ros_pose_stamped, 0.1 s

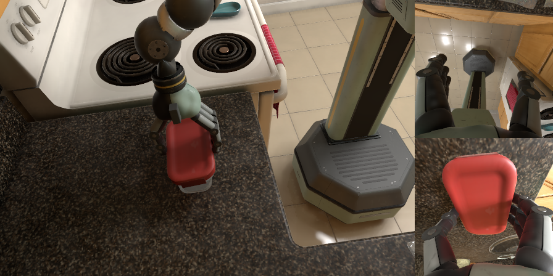R 396 -740 81, 20 8 -98, 1 100 8, 92, tips 0 -57 145, 23 53 147, 0 53 147, -23 53 147. L 483 -51 201, 0 0 -100, 0 -100 0, 126, tips 0 76 145, 23 -74 147, 0 -74 147, -23 -74 147. Camera 812 -701 615, -62 0 -78, 11 99 -9
right_pose: {position: {x: 0.3955, y: -0.7402, z: 0.0808}, orientation: {x: 0.011, y: 0.994, z: 0.039, w: 0.098}}
right_gripper: {position: 0.0921}
right_thumb: {thumb_x: 0.0000, thumb_y: -0.0569, thumb_z: 0.1452}
right_index: {index_x: 0.0230, index_y: 0.0529, index_z: 0.1467}
right_middle: {middle_x: 0.0000, middle_y: 0.0529, middle_z: 0.1467}
right_ring: {ring_x: -0.0230, ring_y: 0.0529, ring_z: 0.1466}
left_pose: {position: {x: 0.4828, y: -0.0514, z: 0.2013}, orientation: {x: -1.000, y: 0.000, z: 0.001, w: 0.001}}
left_gripper: {position: 0.1261}
left_thumb: {thumb_x: 0.0000, thumb_y: 0.0757, thumb_z: 0.1449}
left_index: {index_x: 0.0230, index_y: -0.0740, index_z: 0.1466}
left_middle: {middle_x: 0.0000, middle_y: -0.0740, middle_z: 0.1466}
left_ring: {ring_x: -0.0230, ring_y: -0.0740, ring_z: 0.1466}

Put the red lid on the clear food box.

right_pose: {position: {x: 0.3961, y: -0.7379, z: 0.0783}, orientation: {x: 0.009, y: 0.995, z: 0.022, w: 0.097}}
right_gripper: {position: 0.0775}
right_thumb: {thumb_x: 0.0000, thumb_y: -0.0320, thumb_z: 0.1445}
right_index: {index_x: 0.0230, index_y: 0.0395, index_z: 0.1468}
right_middle: {middle_x: 0.0000, middle_y: 0.0392, middle_z: 0.1467}
right_ring: {ring_x: -0.0230, ring_y: 0.0392, ring_z: 0.1467}
left_pose: {position: {x: 0.4833, y: -0.0513, z: 0.2012}, orientation: {x: -1.000, y: 0.000, z: 0.001, w: 0.001}}
